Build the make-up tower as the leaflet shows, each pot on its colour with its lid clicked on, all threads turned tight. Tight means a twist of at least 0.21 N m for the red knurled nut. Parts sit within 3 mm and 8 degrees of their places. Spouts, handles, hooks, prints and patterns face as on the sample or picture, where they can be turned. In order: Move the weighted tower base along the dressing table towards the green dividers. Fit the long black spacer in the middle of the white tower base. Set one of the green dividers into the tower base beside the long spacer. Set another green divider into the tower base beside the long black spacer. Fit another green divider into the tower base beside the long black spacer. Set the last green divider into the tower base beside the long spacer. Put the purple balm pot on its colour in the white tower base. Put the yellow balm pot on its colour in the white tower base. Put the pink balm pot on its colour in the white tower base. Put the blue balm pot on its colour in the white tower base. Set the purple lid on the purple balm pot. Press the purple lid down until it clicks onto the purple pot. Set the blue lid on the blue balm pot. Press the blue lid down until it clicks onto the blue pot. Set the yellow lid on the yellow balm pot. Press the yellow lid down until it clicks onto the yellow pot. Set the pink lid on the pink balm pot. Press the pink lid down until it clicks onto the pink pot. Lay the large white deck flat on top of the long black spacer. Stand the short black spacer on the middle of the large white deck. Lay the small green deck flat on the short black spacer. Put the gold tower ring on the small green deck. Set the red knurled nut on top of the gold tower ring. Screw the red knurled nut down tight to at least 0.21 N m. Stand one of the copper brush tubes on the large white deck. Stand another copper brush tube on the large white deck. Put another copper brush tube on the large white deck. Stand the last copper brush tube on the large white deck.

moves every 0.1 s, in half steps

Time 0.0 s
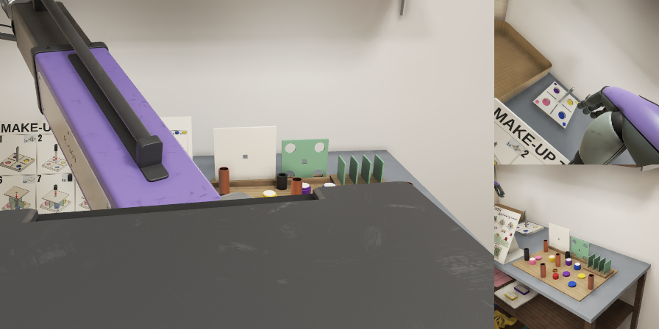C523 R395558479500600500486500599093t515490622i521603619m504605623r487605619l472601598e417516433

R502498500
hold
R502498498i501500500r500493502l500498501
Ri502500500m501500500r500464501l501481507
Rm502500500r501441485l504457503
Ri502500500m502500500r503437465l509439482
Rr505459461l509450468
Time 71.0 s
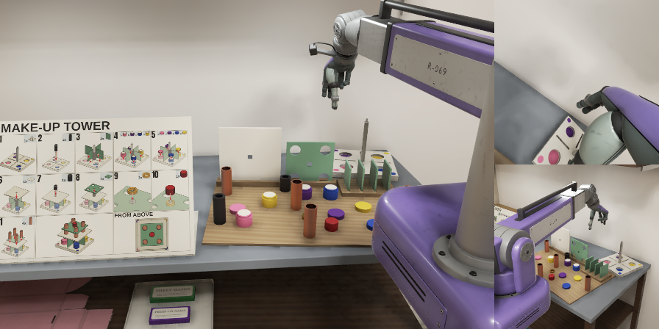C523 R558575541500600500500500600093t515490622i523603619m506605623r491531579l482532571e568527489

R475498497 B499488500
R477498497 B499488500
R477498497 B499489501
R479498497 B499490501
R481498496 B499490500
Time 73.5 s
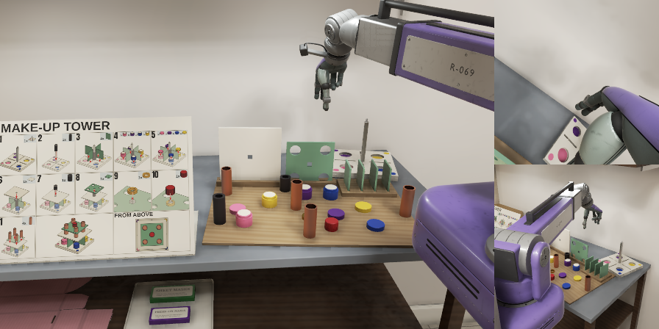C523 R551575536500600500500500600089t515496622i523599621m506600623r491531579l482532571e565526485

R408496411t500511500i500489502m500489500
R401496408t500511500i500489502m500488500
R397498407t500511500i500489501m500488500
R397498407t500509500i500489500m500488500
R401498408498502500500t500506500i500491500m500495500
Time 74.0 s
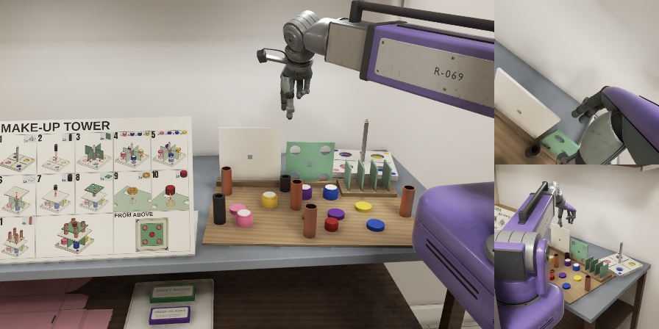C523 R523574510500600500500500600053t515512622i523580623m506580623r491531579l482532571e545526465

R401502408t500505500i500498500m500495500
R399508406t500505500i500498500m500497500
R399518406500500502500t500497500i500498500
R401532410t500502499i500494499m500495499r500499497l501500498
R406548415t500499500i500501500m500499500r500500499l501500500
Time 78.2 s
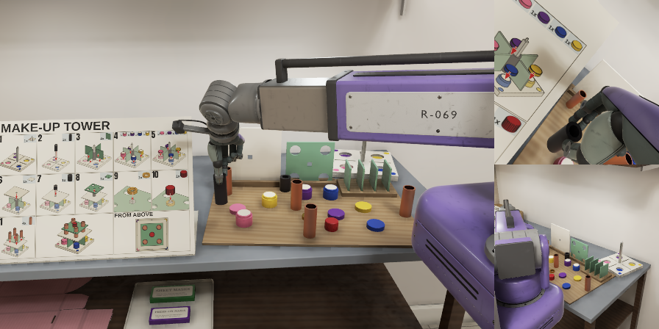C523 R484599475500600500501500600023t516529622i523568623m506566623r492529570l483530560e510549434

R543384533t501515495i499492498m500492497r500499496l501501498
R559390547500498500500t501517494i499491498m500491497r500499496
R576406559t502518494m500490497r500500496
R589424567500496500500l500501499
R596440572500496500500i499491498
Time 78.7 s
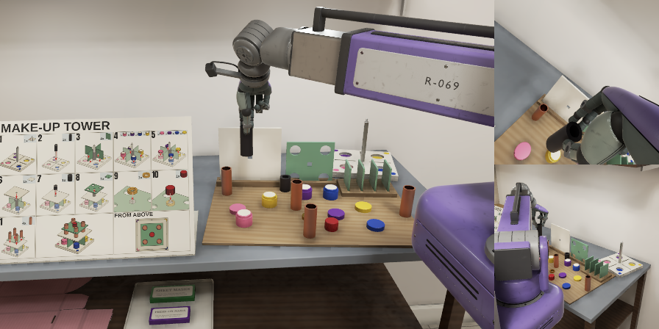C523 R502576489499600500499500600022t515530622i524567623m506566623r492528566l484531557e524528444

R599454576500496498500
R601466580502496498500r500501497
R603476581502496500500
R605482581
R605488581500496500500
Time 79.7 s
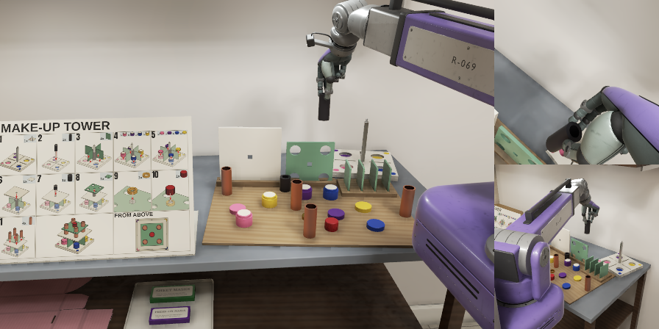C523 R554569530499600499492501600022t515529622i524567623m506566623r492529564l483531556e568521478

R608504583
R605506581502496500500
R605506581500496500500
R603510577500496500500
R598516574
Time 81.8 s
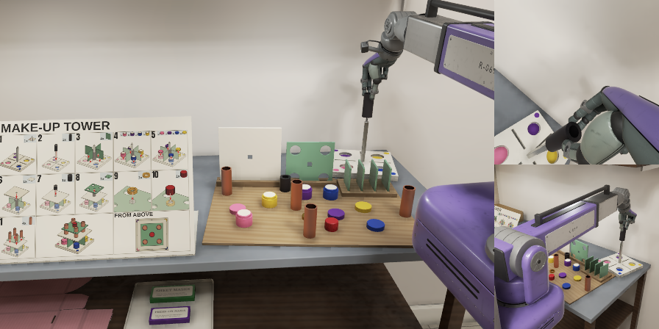C523 R590576558500600502487498599023t516529622i524567623m507566623r492529564l483531556e600527505

R501506496
R502510498
R502510498
R502510498
R502508500
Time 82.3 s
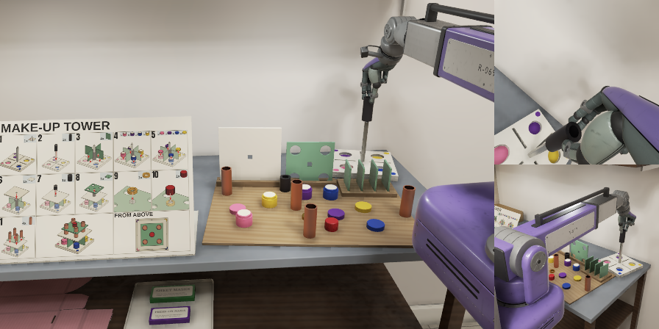C523 R590579558500600502487498599023t516529622i524567623m507566623r492529564l483531556e600530504

R502508500
R502510498
R502510498
hold
hold
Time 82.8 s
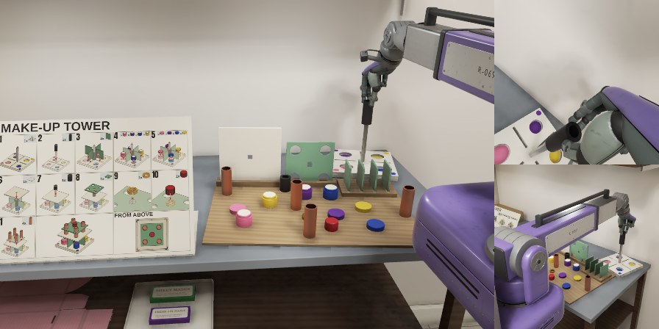C523 R590581558500600502487498599023t516529622i524567623m507566623r492529564l483531556e600532504

R502498498
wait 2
R502514498
R502534498
R502556498
R502568500
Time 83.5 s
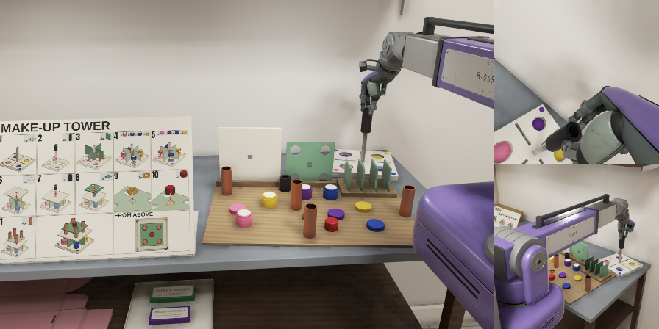C523 R590590558500600502487498599023t516529622i524567623m507566623r492529564l483531556e600538504

R502578500
R502578498t502514495i499493498m499492496
R502576498502500500500t502516494i498492498m499491496
R502568498t502518494i498491498m499490496
R500552498m500491497
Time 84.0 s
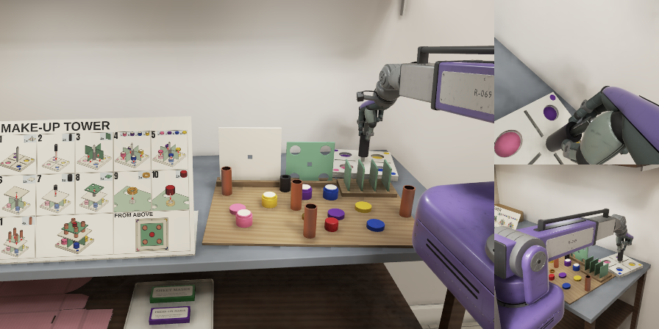C523 R590609558501600503487497599022t516529622i523567623m506565623r492529564l483531556e600554504

R500534498
R502514498
hold
hold
hold
Rt501509497i500495499m500495498r500500499
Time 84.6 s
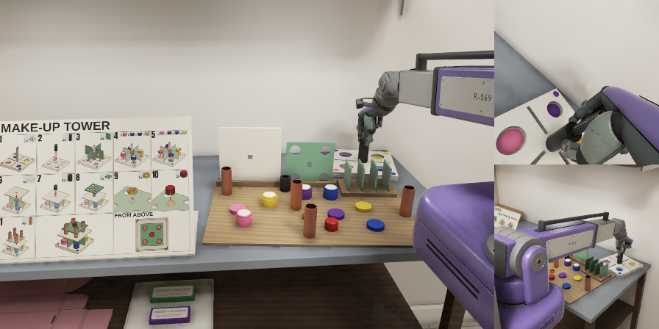C523 R590612558501600503487497599022t516529622i523567623m506566623r492529564l483531556e600558504

Rt499500500i500499500m499500500r500500499l499500500
Rt500499500i500501500m500501500r499500500l500500499
Rm500501500r499500500l501500500
Rt501500500i500501500m501501500r500500501l501500500
Rt500499500i500501500m500501500r501500500
Rt500495500i500505500m500505500l500500501
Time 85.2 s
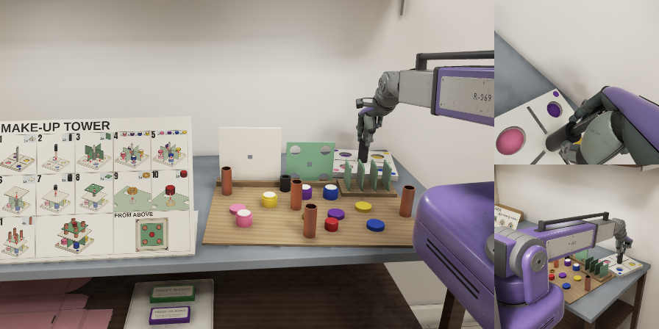C523 R590612558501600503487497599027t517527622i524569623m506568623r492529565l483531556e600558504

Rt499492500i500509500m500508500r500500504l500500506
Rt499494500i500507500r499502509l499500509
Ri500503500m500504500l499500510
R502496500i500499500r499501506l499500505
R502484500r500501504l500500505
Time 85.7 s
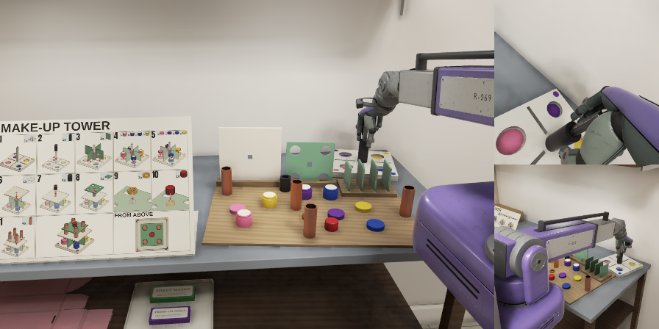C523 R590612558501600503487497599041t516520622i524576623m506575623r492530574l482531565e600558504

R502470498r500501503l500501504
R500458498r500501503l500501505
R500452498l500501502
R502446498l500501502
R502446498
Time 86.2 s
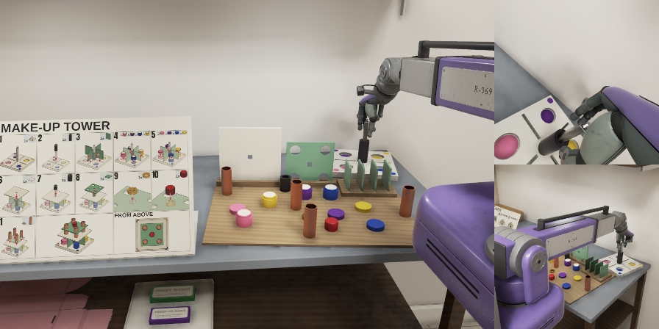C523 R590602558501600503487497599041t515520622i523575623m506575623r492531578l482532570e600550504

R502446500
R502448498
R502448498
R502452498500498500500t500502500i500498500m500498500
R501464494500494500500t500506500i500495500m500494500
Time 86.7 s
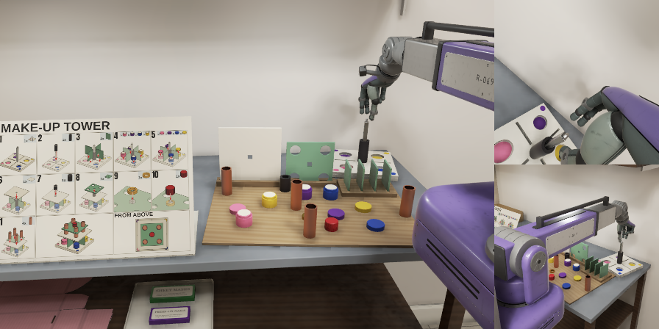C523 R590589558501600503487497599040t516520622i523575623m506575623r492531578l482532570e600539504

R502478484502486500500t499509500i500492500m500491500
R506490465506470499500t499511500i500490500m500489500
R507494445508452499500t500505500i500494500m500494500
R509496430508440497500t500505500i500494500m500495500
R508496422509432495500t500504498m500497499
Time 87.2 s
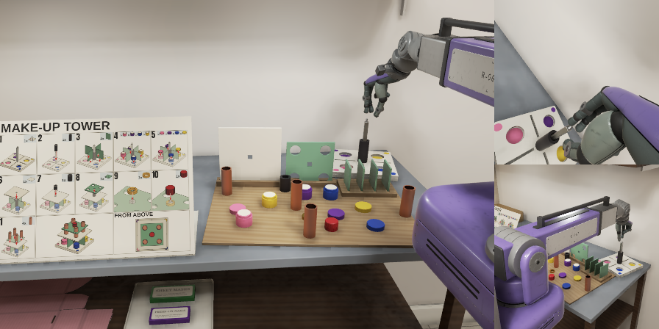C523 R591586548501600508457493590019t515530622i524565623m506564623r492531578l482532570e607537495

R508498420511428492500t500501500i500498500m500498500
R508500420509428493500t500502499i500499500m500498499
R510504420509428491500t500500501m500501500
R508512420509430489500m500501500
R507528418508428487500m500501500
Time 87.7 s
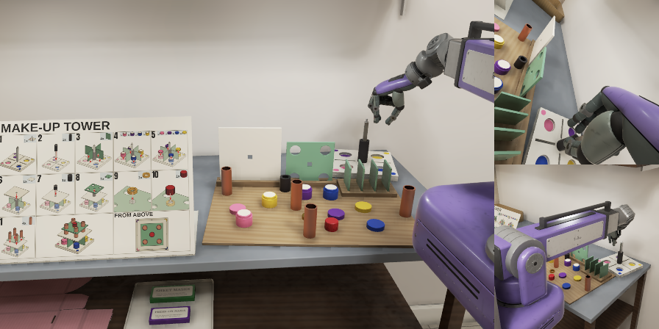C523 R592587528501598518412492548014t515533622i524562623m506562623r492531578l482532570e617539484

R508544422508430487500
R508568436507444489500
R506586451505458489500
R502580469501474494500
R502554488
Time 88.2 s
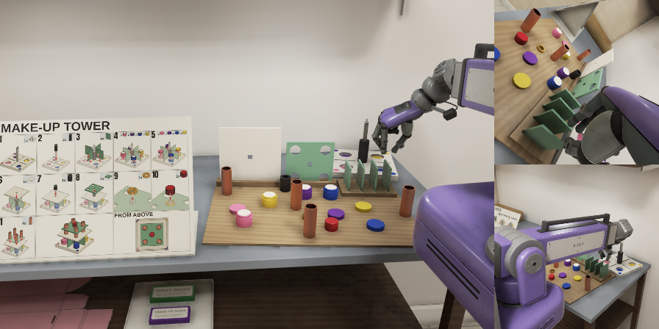C523 R593604514501597525400500505014t515533622i524562623m506562622r492531578l482532570e620551479

R501526496
R502510498
hold
hold
hold
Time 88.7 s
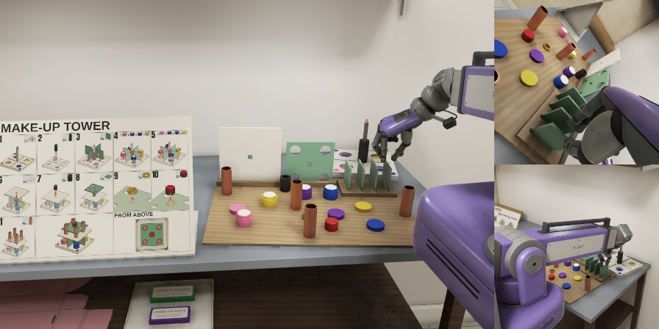C523 R594608514501597524400500504014t515533622i524562623m506562622r492531578l482532570e620554479

R502512500
R504524499
R504530499
R502526500t500503499i500498499m500499500
R502516500t500506500i500495499m500496501
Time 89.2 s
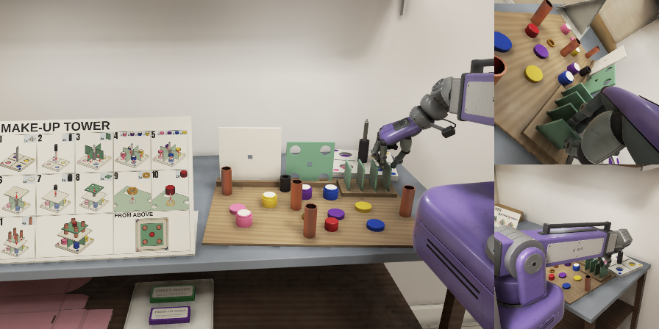C523 R594613514501597524400499504012t515534622i523561622m506562623r492531578l482532570e620558480

Ri500497499m500496500
R502500498t500505500i500499500m500495500
Rt500505500m500494500
Rt500505499
Rt500500499i500499500m500501500
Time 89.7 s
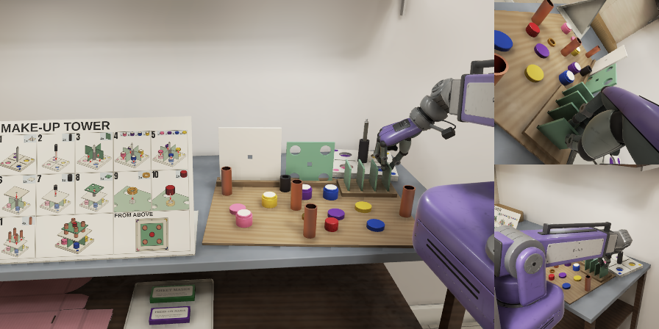C523 R594614514501597524400500504003t515539623i524559622m506556624r492531578l482532570e620559480

Rt500500499i500496499m500501499
hold
Ri500496499
Rt500502499i500501500m500499499
Rt501507498i499499500m500496499r500500498l501500499
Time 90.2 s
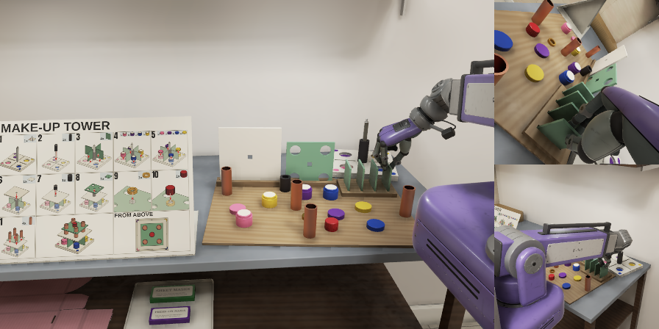C523 R594614514501597524400500504004t515538622i524556622m506557623r492531578l482532570e620559480

Rt502512495i499496499m499494498r500499496l501499496
Rt502514494i499494498m499493497l502499496
R502492500t501512495r500499496l502499496
R502480500i499494498m500493497r500499496l502500496
R500468500r500499496l501499496
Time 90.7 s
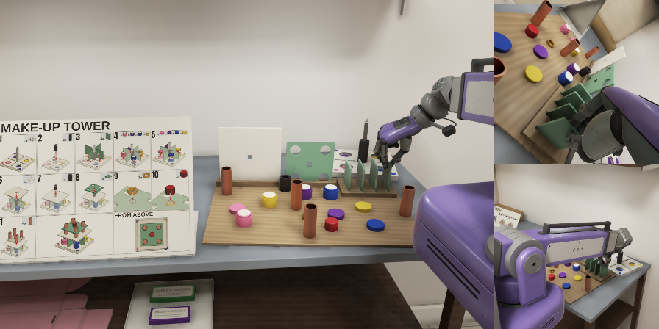C523 R594612514501597524400500504001t515541621i524556621m506556623r492530573l484531564e620558480

R500460500r500499496l501499496
R496458513502502500500r500499496l500499496
R491464538504504499500
R483474569506508497500r500499496l500500497
R476486596508512497500r500499496
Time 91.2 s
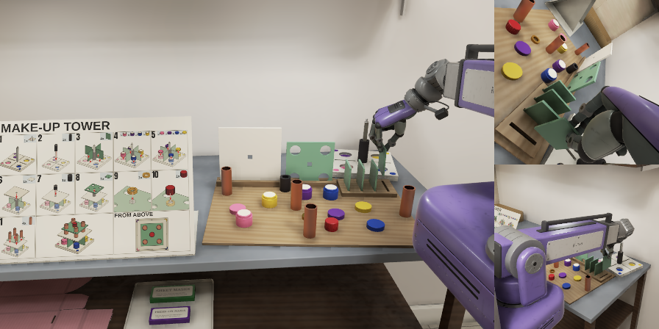C523 R591603524503596527400501508001t515541621i524556621m507556623r492529568l483530559e618551485

R473500604510512499500
R475514598510512501500r500500496l500501499
R482524575508508499500
R491528541506506499500
R496522517
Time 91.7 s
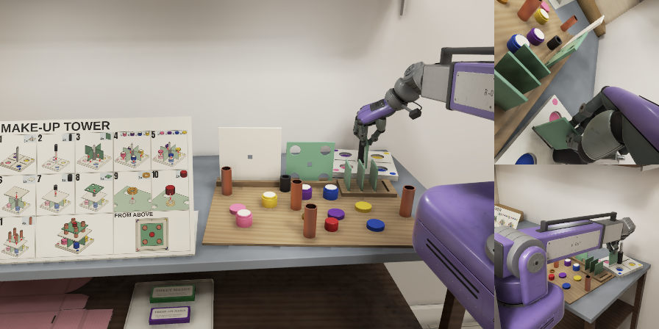C523 R587608543506595532401501516001t515541621i524556621m507556623r492528565l483531557e612554501

R501510504
hold
hold
hold
R501500496500500502500
R503502496503500506500
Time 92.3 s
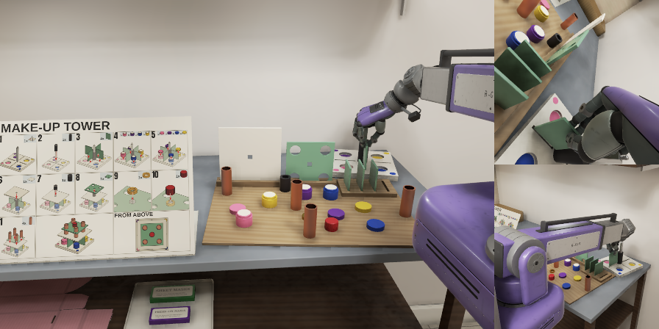C523 R587609543506594532401501516001t515541621i524556621m507556623r492528565l483531557e612556501

R505504495503500506500
R504504497503500504500
R500504500
R498504502
R498504500
